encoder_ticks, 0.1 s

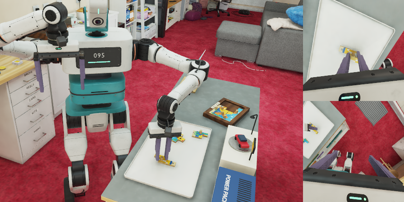R joints 118 34 -79 92 -64 115 -114, 410 -162 346, 0 0 -100, 0 -100 0, 128. L joints 86 41 -94 92 -93 83 -135, 499 214 31, 0 0 -100, -9 -100 0, 28. Torso joints 300. Base. Camera 1351 -137 825, -82 28 -50, 28 96 7
3389,2440,1152,3099,1323,3351,752,128,3028,2520,974,3093,987,2994,517,28,300,0,0,2048

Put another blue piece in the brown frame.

3389,2440,1152,3099,1323,3351,752,128,3025,2519,973,3093,984,2990,517,28,300,0,0,2048
